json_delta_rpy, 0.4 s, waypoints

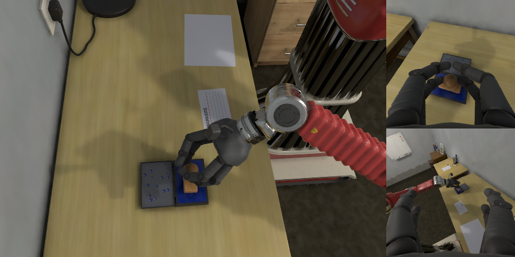R 386 27 428, 23 89 -39, 91 -34 -24, 126, tips 18 -74 147, 18 74 147, -18 74 147, -18 -74 147. L 543 454 95, 74 18 -64, 23 -97 0, 1, tips 18 10 143, 18 -7 141, -18 -20 146, -18 20 146. Camera 579 714 730, -8 -49 -87, -100 8 5

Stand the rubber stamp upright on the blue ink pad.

{"right": {"position": {"x": 0.1, "y": 0.0, "z": -0.1}}, "left": {"position": {"x": 0.0, "y": -0.1, "z": 0.1}, "rotation": {"roll": 0.0, "pitch": 0.1, "yaw": 0.1}, "grip": 0.33, "thumb": {"thumb_x": 0.0, "thumb_y": 23.3, "thumb_z": 4.2}, "index": {"index_x": 0.0, "index_y": -26.3, "index_z": 5.1}, "middle": {"middle_x": 0.0, "middle_y": -13.1, "middle_z": 1.0}, "ring": {"ring_x": 0.0, "ring_y": 13.0, "ring_z": 1.0}}}
